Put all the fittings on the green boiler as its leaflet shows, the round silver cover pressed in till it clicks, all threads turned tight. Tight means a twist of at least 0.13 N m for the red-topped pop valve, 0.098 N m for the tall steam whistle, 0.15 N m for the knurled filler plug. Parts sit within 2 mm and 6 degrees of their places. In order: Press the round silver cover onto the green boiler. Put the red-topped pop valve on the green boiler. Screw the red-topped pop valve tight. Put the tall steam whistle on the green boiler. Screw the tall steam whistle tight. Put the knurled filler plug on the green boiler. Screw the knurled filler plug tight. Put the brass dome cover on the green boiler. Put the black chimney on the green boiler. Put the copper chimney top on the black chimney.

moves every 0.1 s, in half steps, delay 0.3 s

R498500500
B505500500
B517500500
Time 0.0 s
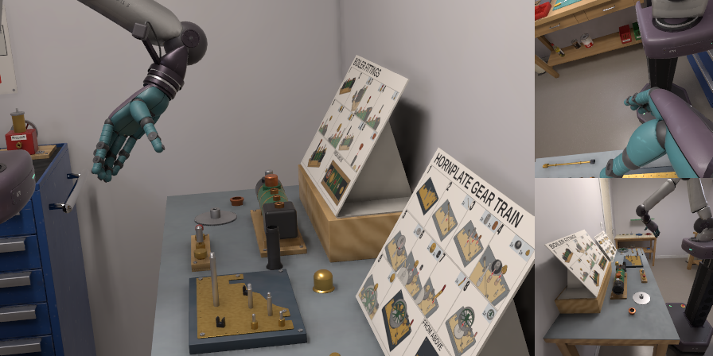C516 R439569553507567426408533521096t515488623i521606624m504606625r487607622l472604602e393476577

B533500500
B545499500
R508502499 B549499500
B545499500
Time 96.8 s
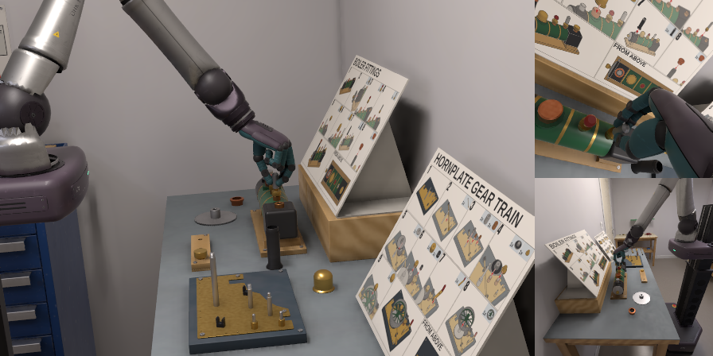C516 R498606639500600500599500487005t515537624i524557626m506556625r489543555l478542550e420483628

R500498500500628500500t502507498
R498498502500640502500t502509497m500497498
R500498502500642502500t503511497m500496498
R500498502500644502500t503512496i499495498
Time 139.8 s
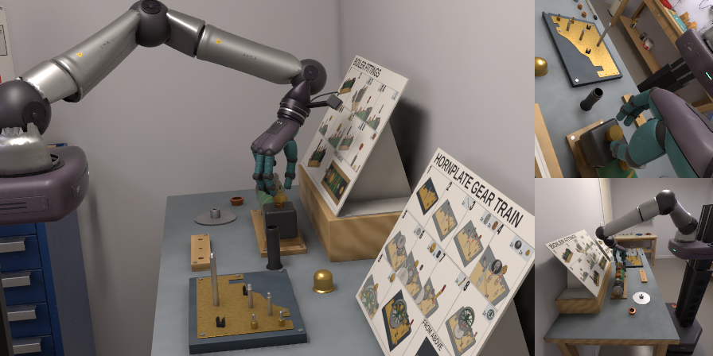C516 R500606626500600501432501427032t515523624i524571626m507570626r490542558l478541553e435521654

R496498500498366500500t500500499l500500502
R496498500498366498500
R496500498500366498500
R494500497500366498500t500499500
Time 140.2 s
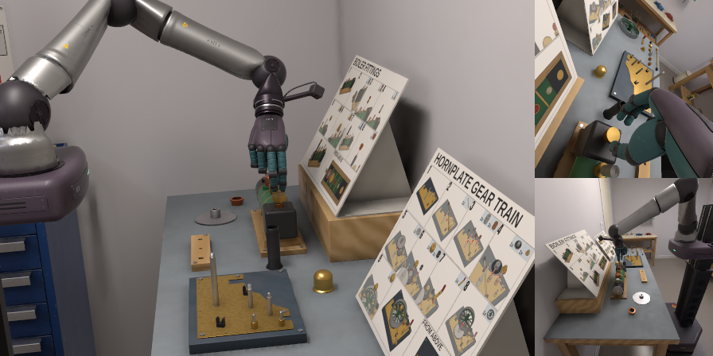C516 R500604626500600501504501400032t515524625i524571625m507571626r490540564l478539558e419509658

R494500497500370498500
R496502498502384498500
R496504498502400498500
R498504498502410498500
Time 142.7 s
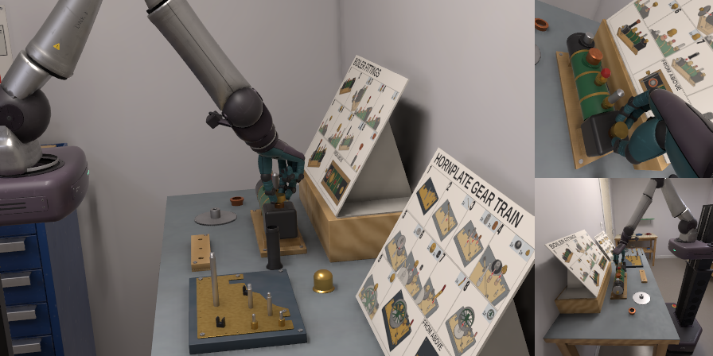C516 R500611626500600500562500578020t515529624i524566625m506564625r490540563l479540556e438486594

R498500500m500495499l500501498
Rt501512497i499495499m500494499r500501497l500501498
Rt501514496i499494498m500494498l500501498
R498500500500512500500
R498500500500532500500r499501499l500501499e493494485
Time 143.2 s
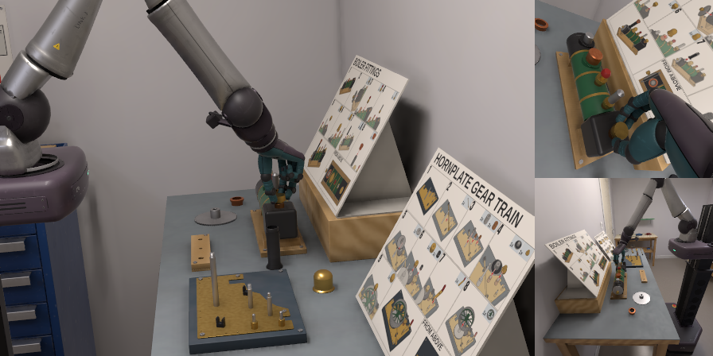C516 R500611626500600500562500578020t515529624i523565625m506564625r490540559l479540553e438486595

R498498500500548500500
R498500500500556500500
R496500500498558502500r500502499e478488562
R496500500498560502500
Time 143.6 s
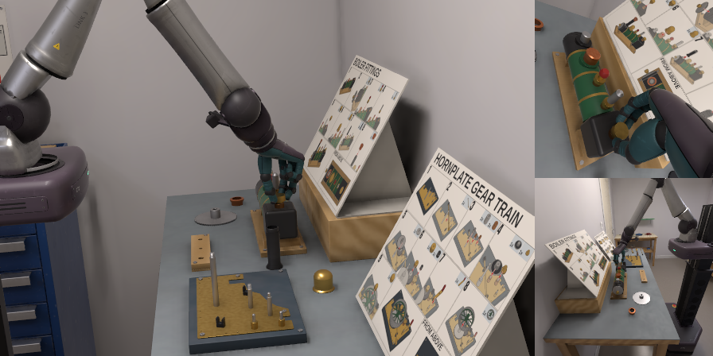C516 R500611626500600500567500574019t514529624i523564625m506563625r490541557l478541551e437485594

R498500500498564500500
R498500500500566498500
R498500500498568498500
R498500500498578500500
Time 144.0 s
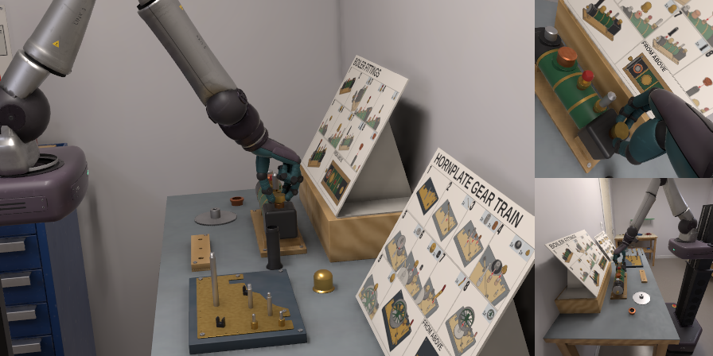C516 R500611626499600500588501547019t513529624i523564625m506564625r490543556l478542551e434483601

R498500500498586500500t504513496
R500500500498598500500
R500500500498610498500e425580654
R500498500498624498500
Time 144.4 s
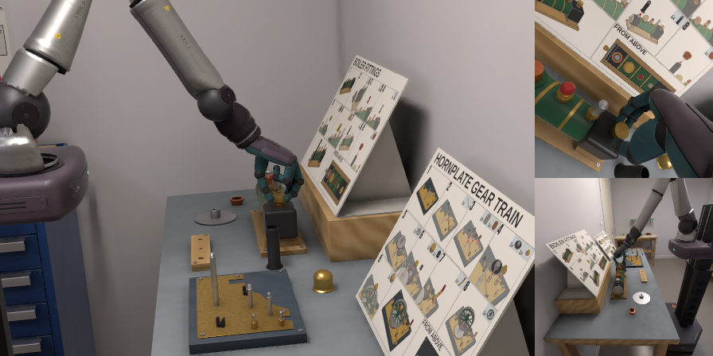C516 R500611626499600500600501508019t513530624i523564625m506564625r490543556l478542551e426485624

R500498500498632498500
R500498500498634498500
R502498500498634498500
R502500500498634500500
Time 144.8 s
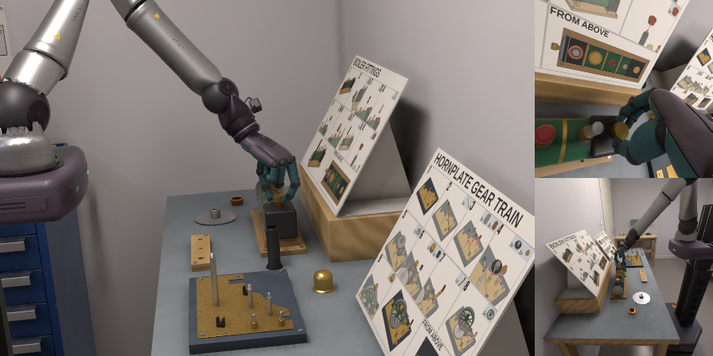C516 R500611626499600500585501448019t514529624i523565625m506563625r490543556l478542551e415496649

R502500500500636500500
R502500500500636500500
R500500498500636500500
R500500498500634502500
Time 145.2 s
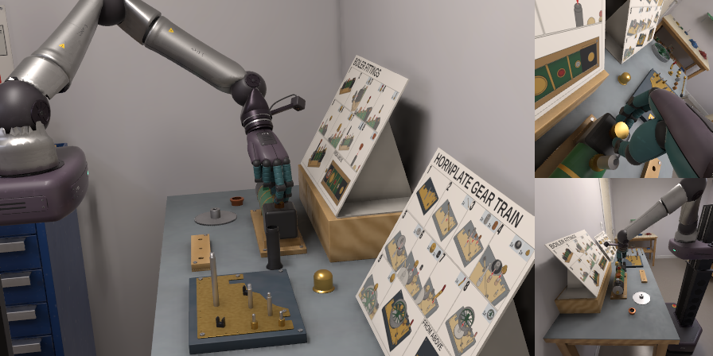C516 R500611626500600500522500402019t514530624i523565625m506563625r490543556l478542551e416512661

R500500496500634502500
R500500496502634502500
R500498496502636500500
R500498496502622500500
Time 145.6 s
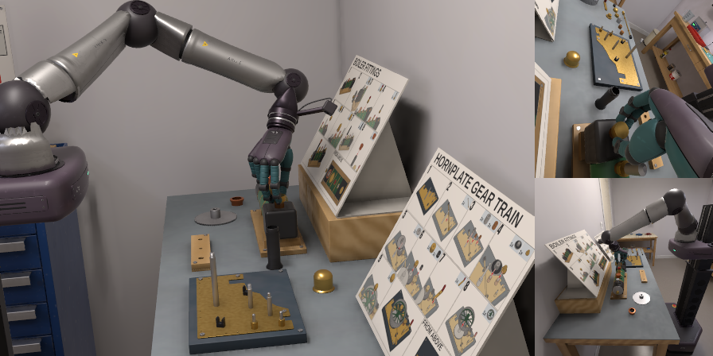C516 R500611627501600500444500417019t514530623i523565625m506564625r490543556l478542551e432524658

R498498496500582500500
R498498496500540500500
Rt503512497
Rt502508498i499496499m501496499
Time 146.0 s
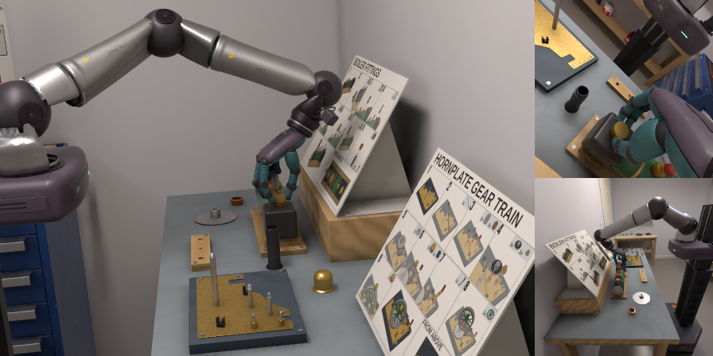C516 R500611626500600500402500481019t515530623i523565625m506564625r490543556l478542551e446527647

hold
Rt502509498
hold
hold
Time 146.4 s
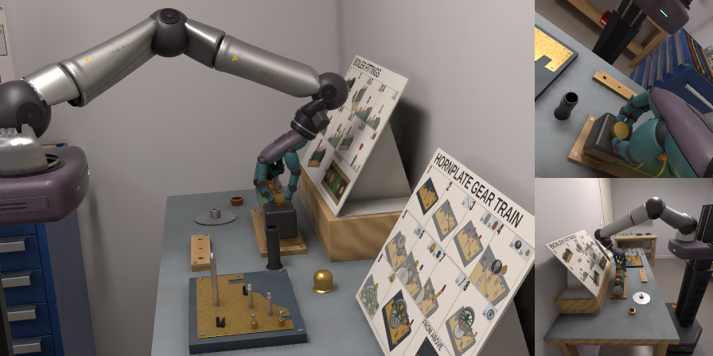C516 R500611626500600500400500498020t515529624i523565625m506564625r490543556l478542551e448527644

R499500494
hold
Rt502511497i499495499m500495498
Rt502513497i499494499m500494498
hold
Rt502512497
R498498496500502500500t501505499i500498499m500497499
Rt500499500i500501500m500501500
R498492496500468500500t500497500i500503500m500503500
R498482496500418500500t500496500i500504500m500504500e464498539
R498472500500378500500e438486558
R496466502500362500500i500501500e417472566
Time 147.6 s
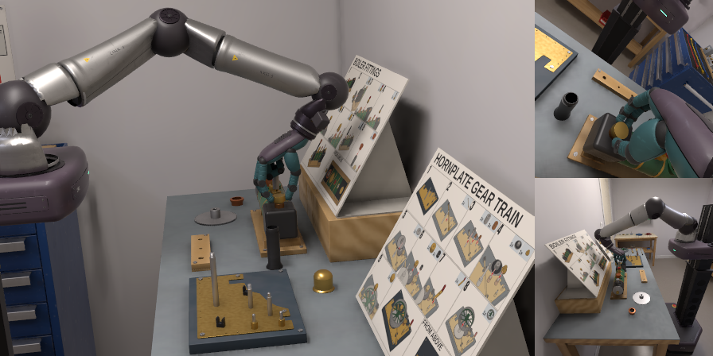C516 R500611626500600500400500499021t514529624i523566625m506564625r490543556l478542551e448527644

R496470500498358500500m500502500r500498504l501498502
R496474498498356500500t501499500i500501500m500502500l500499503
R498484498498356500500r500498507l500498506
R498490500498356500500t500499500l500499504
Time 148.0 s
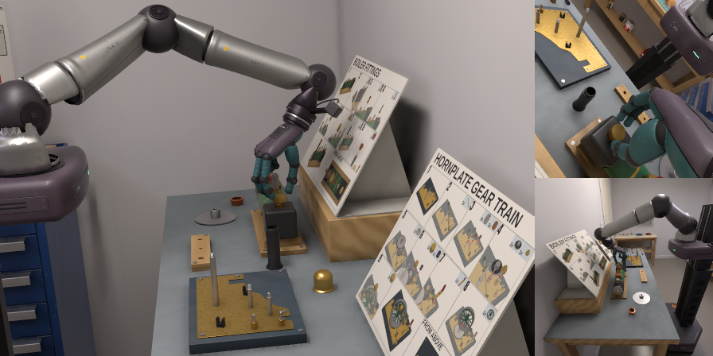C516 R500608626500600501417501444028t514525624i523569625m506568625r490543556l478542551e440524652

R496496500498356500500t500499500r500500504
R496496498498356498500r500500502l500500502
R496498498498356498500r500500502
R494498497500356498500
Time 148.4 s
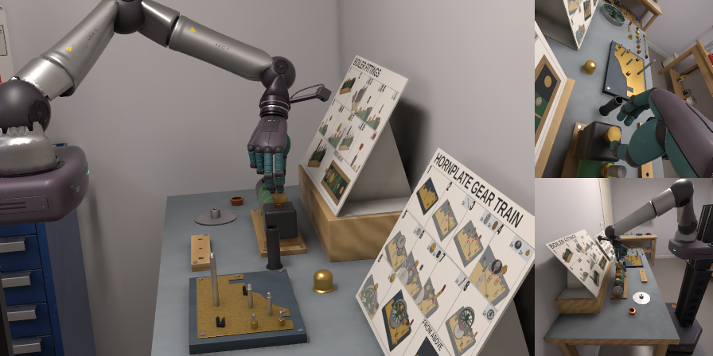C516 R500605626500600501488501401031t515524624i523570625m506570625r490541563l478540557e422513659

R494502499500364498500r500500501l501500501
R494504497500374498500
R496508498500384498500
R498510498502396498500
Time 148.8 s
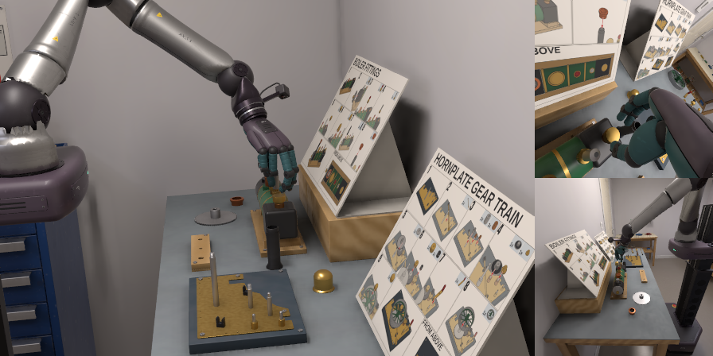C516 R500605626499600500567501426031t515524624i523570625m506570625r490541565l478540558e411498653

R498512498502404498500e577458347
R498514500502408498500e574478354
R496516502504412498500e570492360
R496516502504418500500e566504362
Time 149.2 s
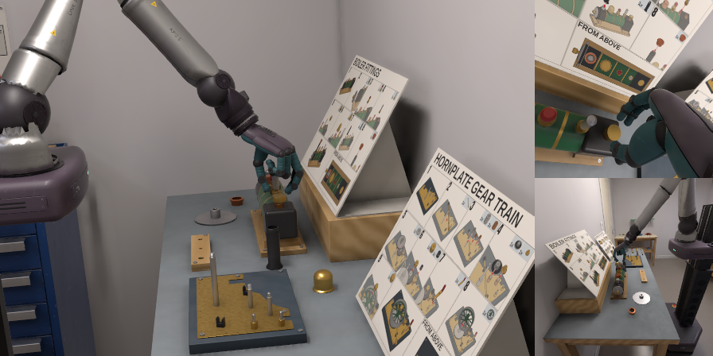C516 R500607625499600499599501488031t515524624i523570625m506570625r490541566l479539559e419485632

R498514498504422500500e557514383
R498512496502428500500t500504500i500496500m500495500e545520430
R498510496502448500500e529516471
R496506498502470502500t500504500m500495500
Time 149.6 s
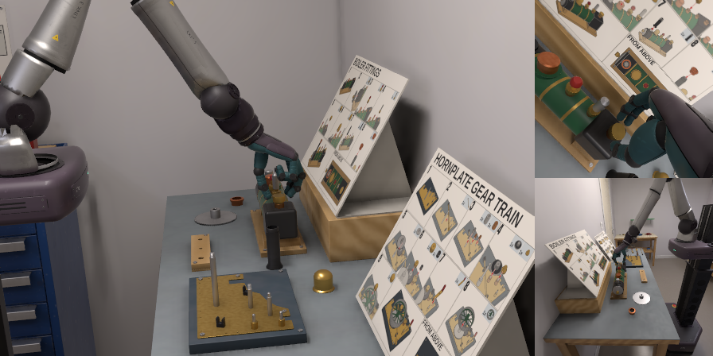C516 R500610626500600499592500539031t515524624i523570625m506570625r490541566l479539559e431482608

Rt500503501i500496501m500495500
R496498498502496500500t500503500i500501500m500497500
Rt500504500m500500499
Rt500507498i500495499m500495498
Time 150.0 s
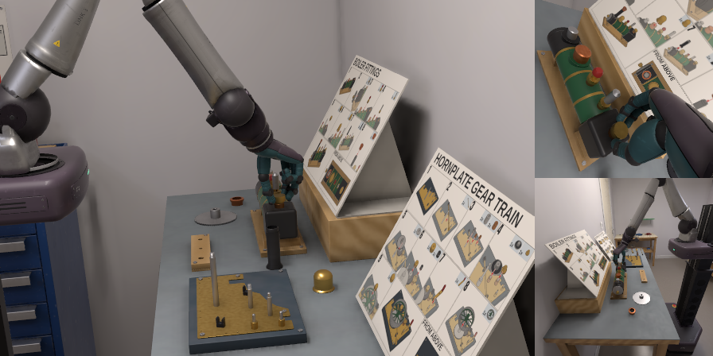C516 R500611626500600499574500568024t515527624i523567625m506565625r490541566l479539559e436485599

Rt501517495i499488498m499489496r500500497l500500498
Rt503525490i498483495m499484493
Rt503526490r500500497l501500497
R500498500500518500500t503527490i498485495m500484494r500500497e497498494
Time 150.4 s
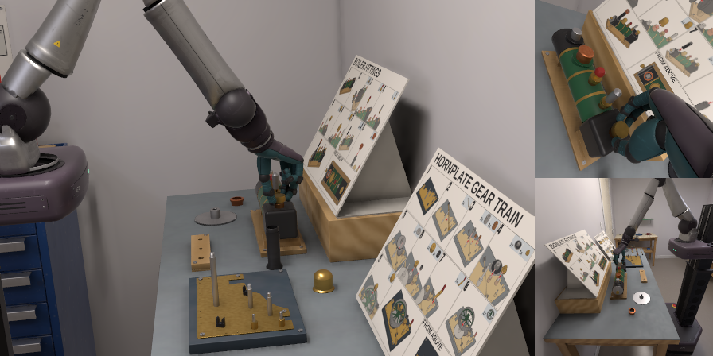C516 R500611625500600500572500569021t515530624i524567625m506565626r490541566l479539559e436485599

R498498500500542500500t503526490m500485494l501501498e487492515
R496500500500562500500t502519494i498490497m500489496r500500497l500500498e474492560
R496500500500572500500l500500498e462496607
R496500500498580500500t503521493i497490497r500501497l500500498
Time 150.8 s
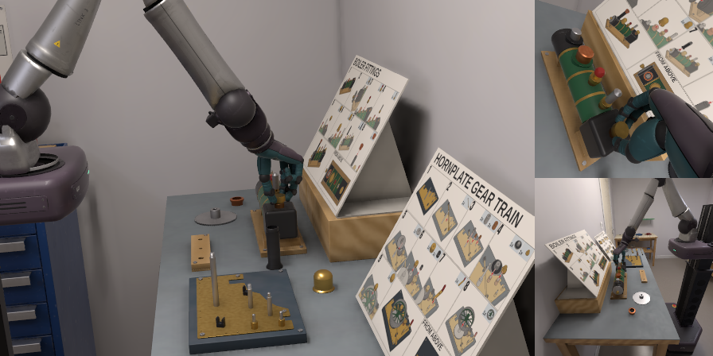C516 R500612626500600500574500568018t515531624i524564625m506563625r490541562l479540556e436485599

R496500498498586500500t503524491i498488496m499487494l500501498
R496500498498592500500t504527490i498487496m499486494r500501498l500501498
R498500498498604500500t504528489i498486495m499485493r499501498
R498500500498614500500l500501499
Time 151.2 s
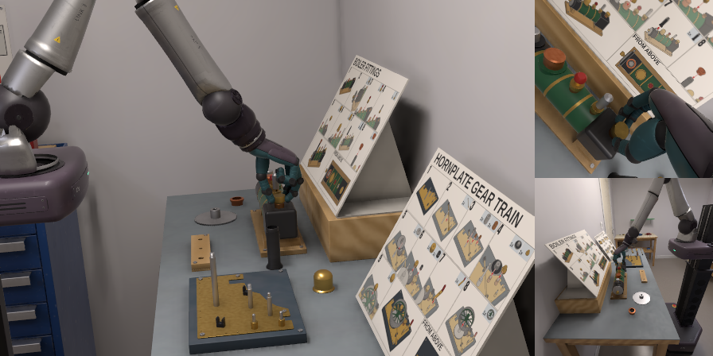C516 R500612626500600501594500533018t515530624i524564625m507563626r490541559l479540553e431484612

R500498502498624498500m499486494r500501499e429584652
R500498502498630498500
R500498500498634498500
R500500500498636498500
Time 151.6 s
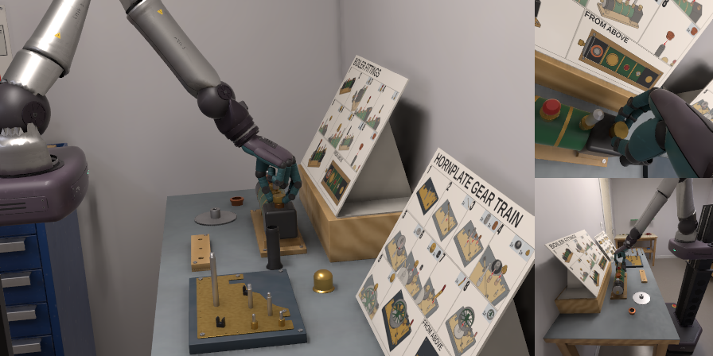C516 R500612626499600500597501474018t516530624i525564625m507562625r490542556l478541551e419490640

R502500500498636500500
R502500498498634500500
R502500498498618500500
R500498498500600500500
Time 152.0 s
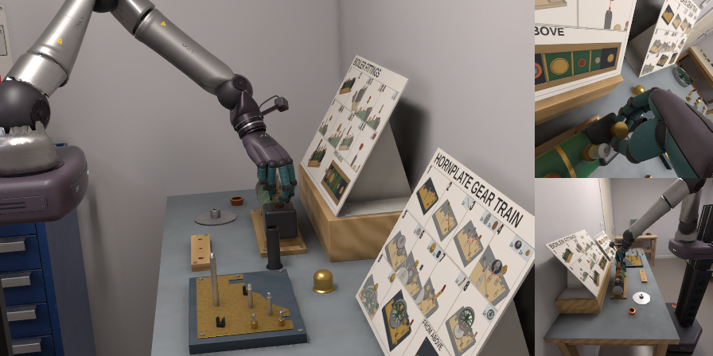C516 R499612626500600501550501414018t515530624i524564625m506562625r490542556l478542551e414505658

R500498496500584500500
R500498496500574500500t511527490m499484493
R500498496500564502500
R498498496500556502500t515527490
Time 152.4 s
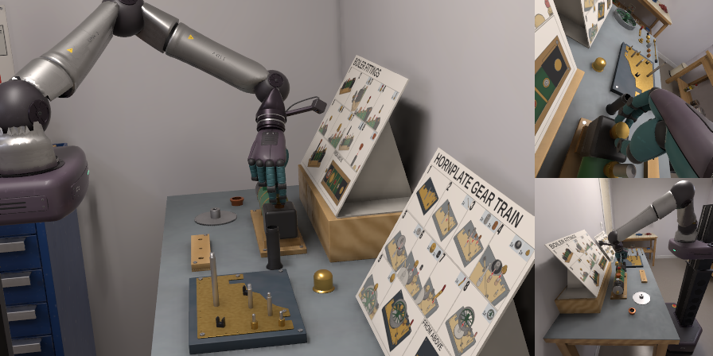C516 R500612626500600500481500402017t510531624i525563625m506563626r490542556l478542551e425517660

R498498496500548500500
R498498496500542500500t517527490i496487496
R500498496500538500500
R500498496502536500500t518527489
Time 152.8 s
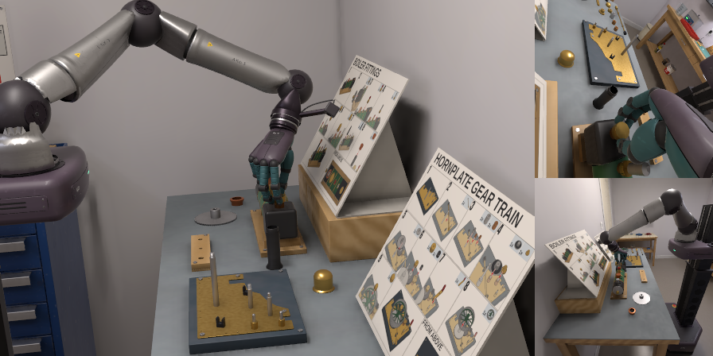C516 R500612626500600500444500417016t507532623i525562625m506563626r490542556l478542551e433522656

R498498498502526500500t519528488
R498498498
Rt520528488m500483492
hold
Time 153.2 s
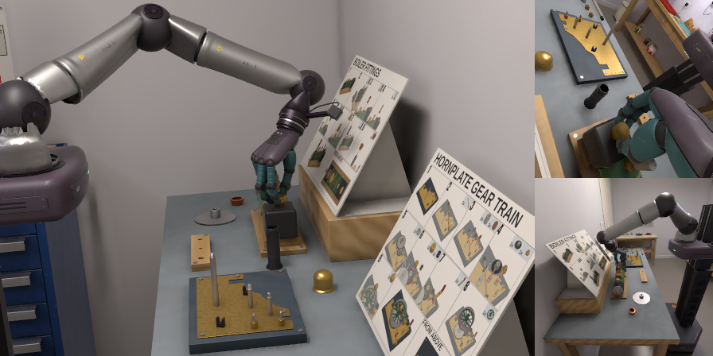C516 R500612626500600499426499432016t508531623i524562625m506564626r490542556l478542551e438525653

hold
R500498496500514498500t519528488i497485494
R503498492500524498500m499486493
R503498492500532500500
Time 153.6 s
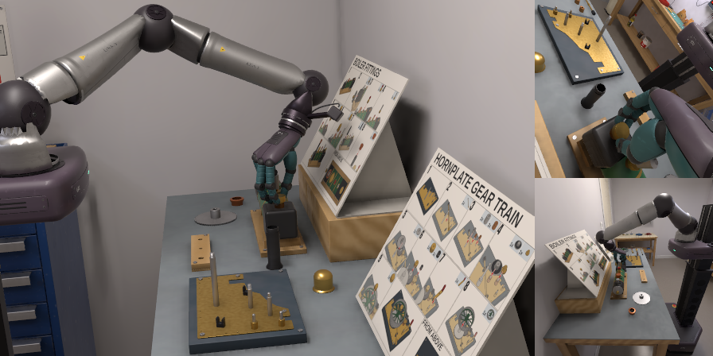C516 R500612626499600500423500436016t510531623i524563625m507563626r490542556l478542551e439525652

R503498492500530500500i496483494
R503498492500522500500
hold
hold
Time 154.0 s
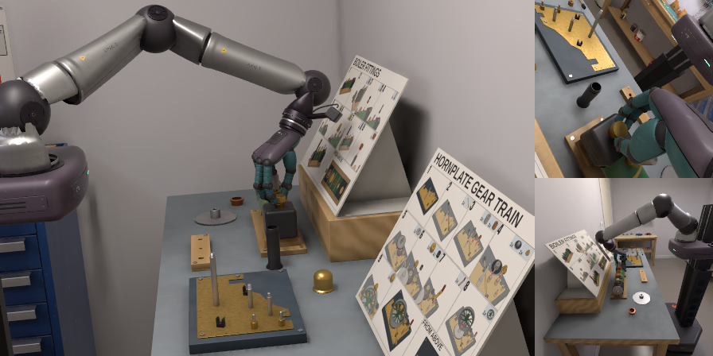C516 R500612627500600500417500444015t511532623i525564625m507561625r490542556l478542551e441525651

R503498492498504498500
hold
hold
R503498492500514498500
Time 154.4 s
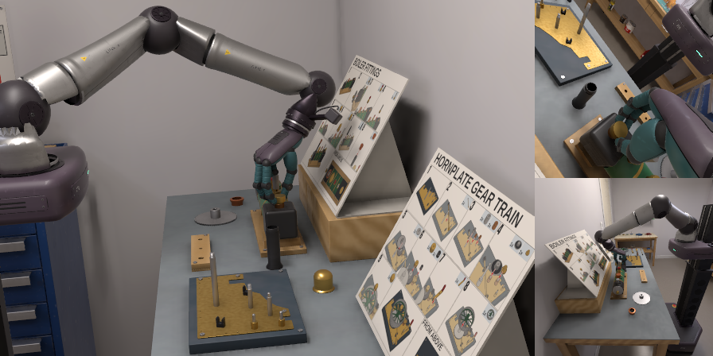C516 R500612627499600500412499452015t510532623i524564625m507561625r490542556l478542551e443526650

R503498492500526498500
R503498490500534500500
R503498492500532500500
R505498488498522500500i497481493m499490496
R505498486498512498500
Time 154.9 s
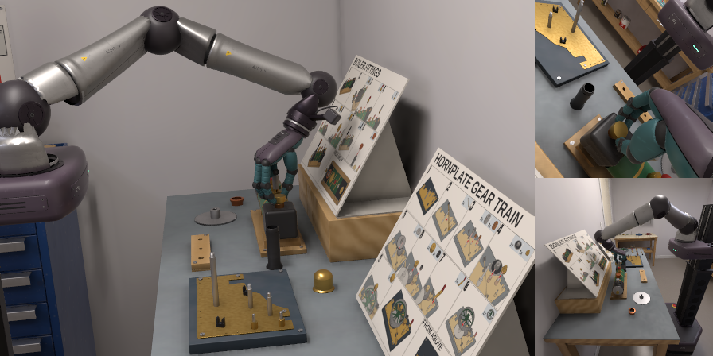C516 R500612627500600500409500459015t510532623i524564625m507561625r490542556l478542551e443526649

R503498486
hold
hold
Rt513520493i497485495m499495498
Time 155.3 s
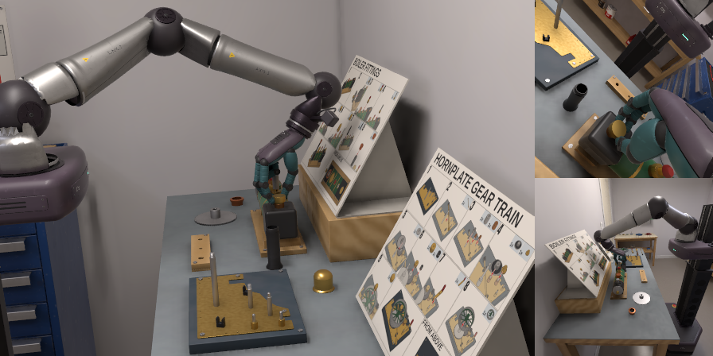C516 R499612628499600500405499469012t511534623i525564625m506557623r490542556l478542551e445526647

Rt505507498i499495498m500498499
Rt500499500i500501500m500501500
Rt501497500i500503500m501503500
Rt502495500i500505500m500505500
Rt505491501i499507500m501511501r500500503l501498502
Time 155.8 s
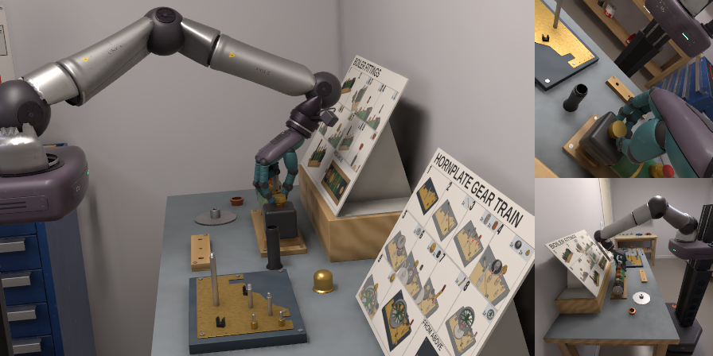C516 R500612627499600500405499470013t509533623i525565625m506558624r490542556l478542551e445526647

Rt507491501i499504500m501511501r500499504l501497503
Rt505495501i499500500m501509501r500500505l500498505
Rt502499501m500502501r500499504
Rm500498500r499500503l500500503
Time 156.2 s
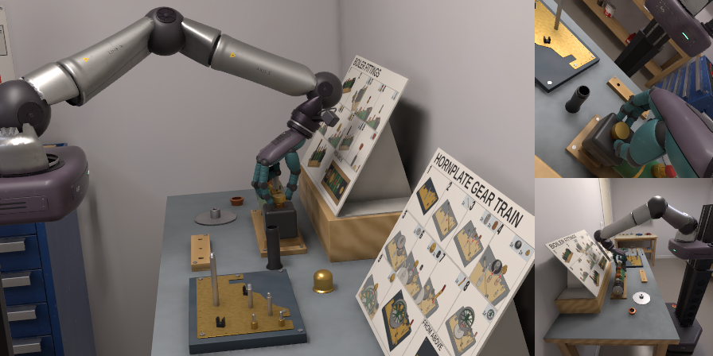C516 R500612626500600500404500471029t512525623i524571626m506567625r490542558l479540552e446526647

Rt500501500
Rr500500502l501500502
hold
Rr500500502l500500502
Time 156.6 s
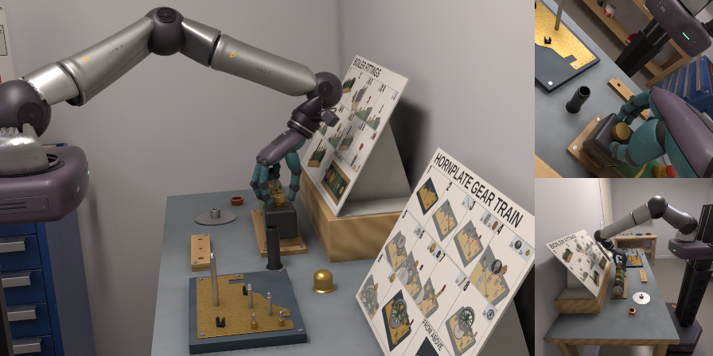C516 R500612626500600500404500471033t515522625i523570625m507571625r490541563l478539557e446526647

Rr500499501
Rr500499501
Rr500499501
R498498500
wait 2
R498492498
R498488498
R498488498
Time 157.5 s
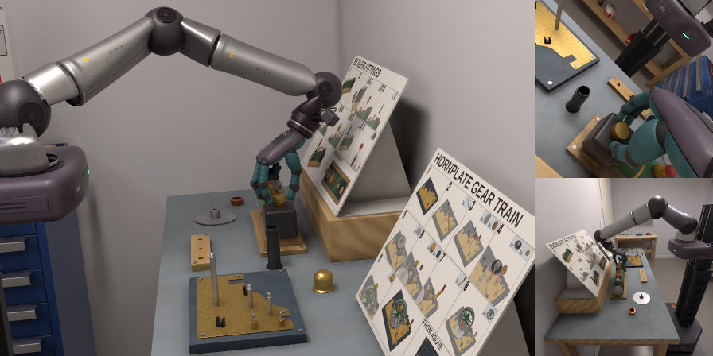C516 R500612626500600500404500471032t515523624i523570625m507570625r490540566l478539560e445526647

hold
R498496498
hold
hold
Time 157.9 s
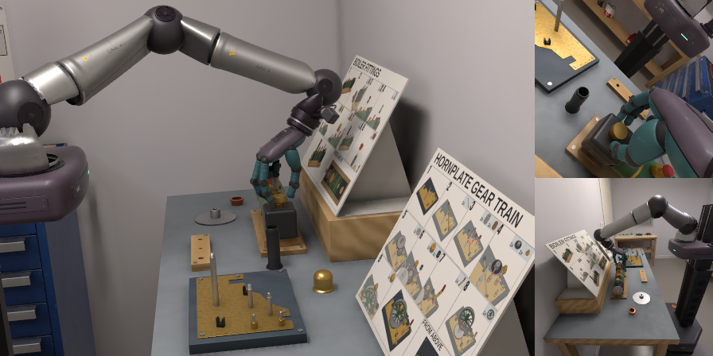C516 R500610626500600500404500471032t515523624i523570625m507570625r490540566l478539560e445525647

Rt500499500i500502500
Rt500492502i499511502m499492496
Rt499480502i496523502m498481479
Rt500471500i496529499m499475460
Rt500474497i494523496m500480457
Ri495512496m501492475
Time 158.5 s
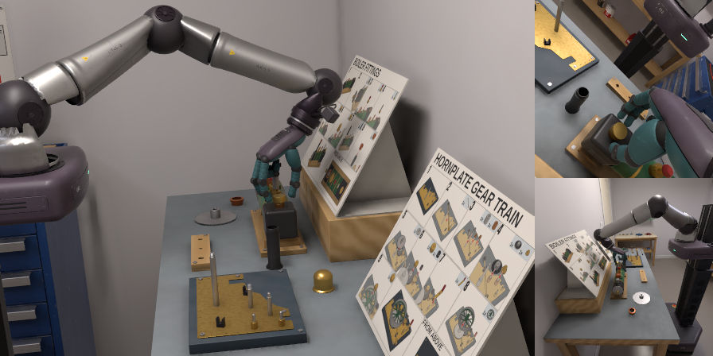C516 R500610626500600500404500471039t515518625i523578627m506565622r490540566l478539560e445525647

Rm501498492
Rm501500495
hold
hold
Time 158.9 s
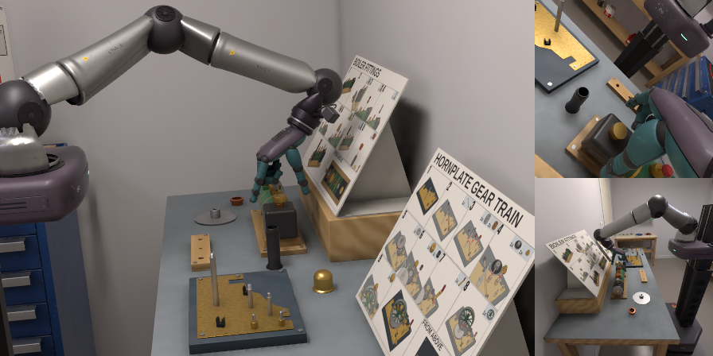C516 R500610626500600500404500471070t515489623i516605624m506543579r490540566l478539560e445525647

R499482492500498500500t500510501i499483502
R500470482498490500500t500511501i499482502
R507478452492464495500t500514501i500485501e482494516
R514502421485434491500t500512500i500489500
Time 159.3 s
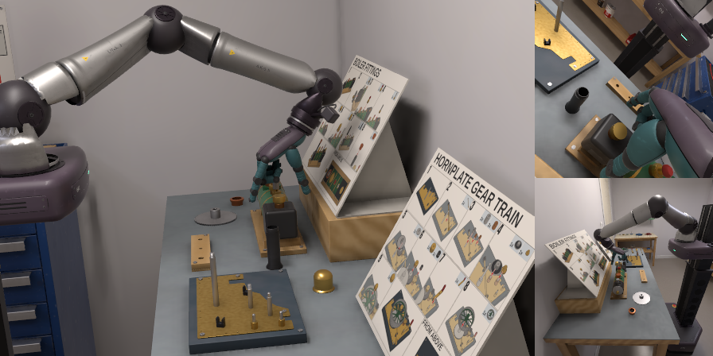C516 R500610626500600500404500471071t515489623i515605624m506544574r490540566l478539560e445525647

R518524395479404484500t500512500i500490500
R519530385478386480500t500512500i500496500
R515528389480382476500t500504500i500497500e418482556
R512524397482384474500t500503500e423478545
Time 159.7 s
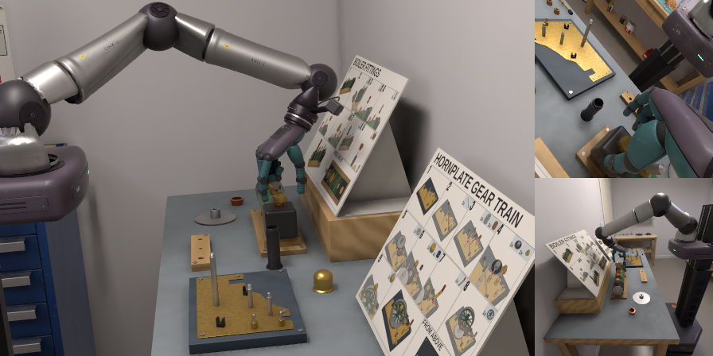C516 R502608617504600495414501448043t515506625i515583626m506544574r490540566l478539560e442524649

R511522405489392473500t500499500e446470523
R513520409493400473500t500507499i501491499m500500498r500500499l501500499e479456490
R513520411497404474500t500500499i500499500m499500500r500500501l501500500
R511522409500408474500t500501500i500502500m500500501r500500501
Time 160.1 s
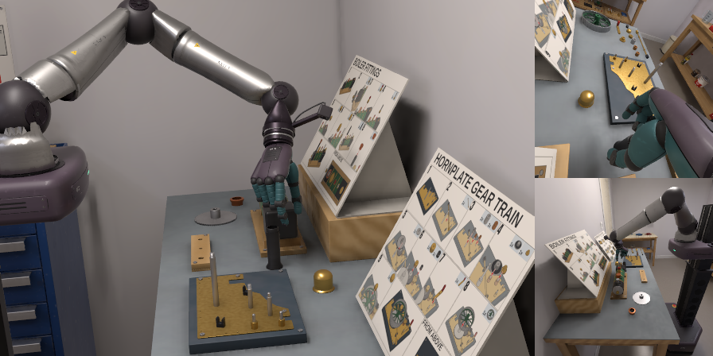C516 R506613599522597494466502406033t515513625i515579626m506544574r490540566l478539560e431521658

R511522407502412474500m500500501r500500501e593418346
R513520405506416476500e608438318
R515520411510422479500e605468309
R513520423512432483500
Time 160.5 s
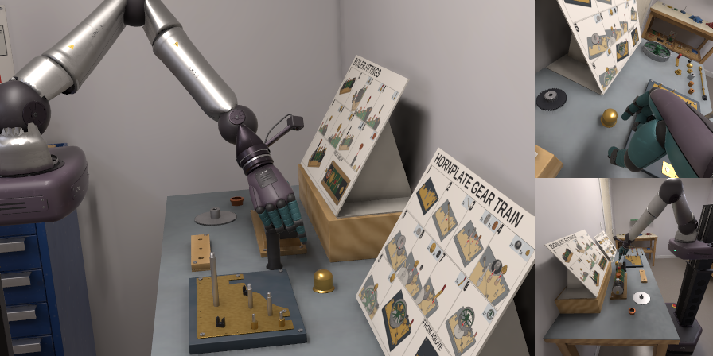C516 R508618584536593509523501403030t515515624i515577625m506544574r490540567l479539560e432511650

R507514448511456489500
R501506472507478495500
hold
hold
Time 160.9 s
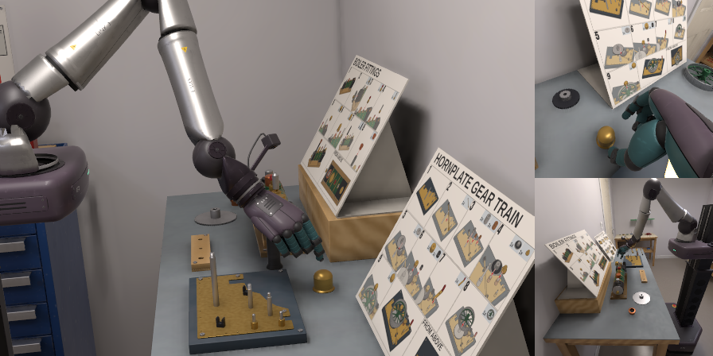C516 R511621569537588529562499422031t515515624i515578625m506544574r490540567l479539560e449503620

hold
R507518507
R515538513
R522556522
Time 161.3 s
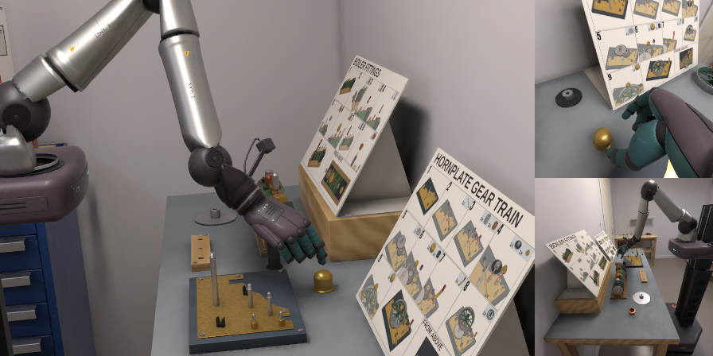C516 R511621568537587533567500425031t515515624i515578625m506544574r490540567l479539560e452503611

R526560525
R522556522
R517544516
R509526509
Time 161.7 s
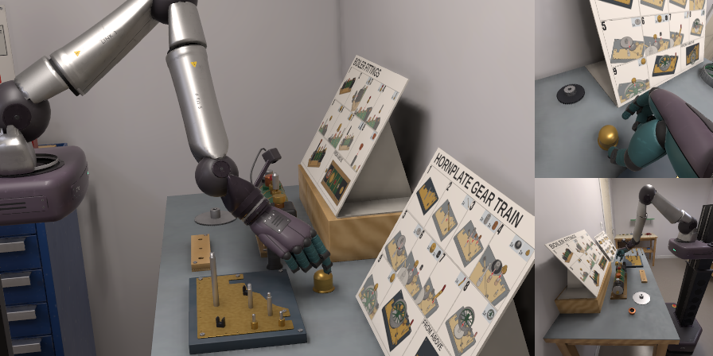C516 R514628570537587533567500425031t515515624i515578625m506544574r490540567l479539560e455508613

hold
hold
hold
Rt500506500i500495500
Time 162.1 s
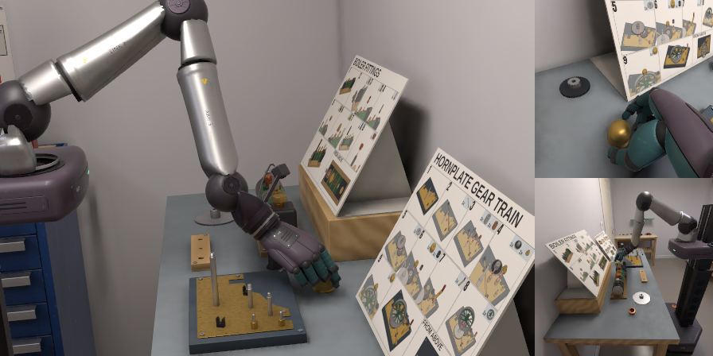C516 R517635573537587533567500425031t515515624i515578625m506544574r490540567l479539560e459516615

hold
Rt500505500i500495500
Rt500504500i500495500
Rt500504500i500495500
Rt500504500i500495500
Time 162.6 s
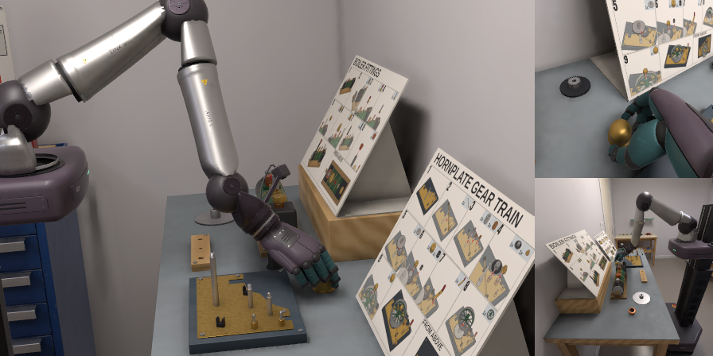C516 R517635573537587533567500425025t515519624i515575625m506544574r490540567l479539560e459517615

Rt500500499i500499500
Rt501506499i501493499m500500499r500500499l500500499
Rt501513497i502487497m500500497r500500497l500500498
Rt501517496i502482495l500500497
